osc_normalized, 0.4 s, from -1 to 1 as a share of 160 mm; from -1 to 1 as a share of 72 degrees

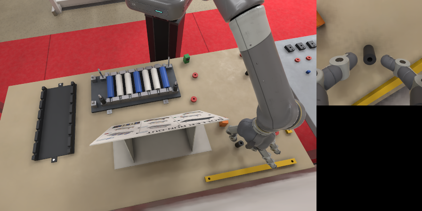R 487 617 904, 1 6 -100, 13 99 6, 37, tips 0 -31 176, 30 122 160, 0 29 178, -30 125 157. Base. Camera 778 403 1594, -38 -22 -90, -44 90 -3

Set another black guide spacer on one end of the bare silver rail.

[0.000, 0.001, -0.075, 0.000, 0.000, 0.000, 0.51, 0.000, 0.000, 0.000, 0.000, 0.000, 0.000, 0.000, 0.000, 0.000, 0.000, 0.000, 0.000, 0.000, 0.000, 0.000]
